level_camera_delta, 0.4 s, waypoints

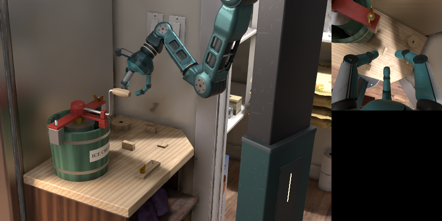R -118 679 1801, -37 92 16, 54 7 84, 46, tips 0 -31 152, 27 16 153, -27 16 152. Base. Camera 941, 1 39 92, 100 -2 0

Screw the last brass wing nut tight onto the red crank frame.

R581613414514454495501t500500500i500500500m500500500 B500500500
